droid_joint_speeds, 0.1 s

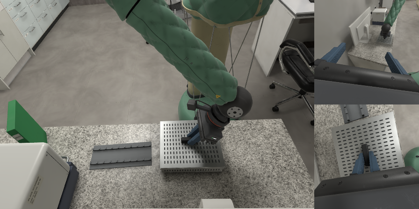R joints -60 131 27 113 83 -75 -15, 639 -478 65, -15 -48 -87, -95 30 0, 15. L joints 54 26 -23 102 96 -79 132, 810 67 444, 10 -92 -37, -95 2 -31, 110. Torso joints 695. Base. Camera 955 -644 643, -65 13 -75, 28 96 -8

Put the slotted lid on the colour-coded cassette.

[-0.05, 0.02, 0.00, -0.03, -0.01, 0.03, 0.01, 1.00, 0.00, 0.00, 0.00, -0.01, 0.00, 0.00, -0.01, 0.00, 0.000, 0.000, 0.000, 0.00]
